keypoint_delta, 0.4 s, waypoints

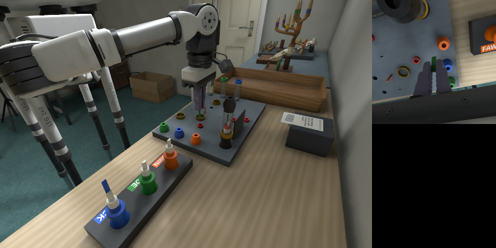R 31 241 483, -1 100 1, -56 0 -83, 8. Camera 387, -2 54 84, 100 4 0

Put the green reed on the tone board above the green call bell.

R420463378493501498498501506
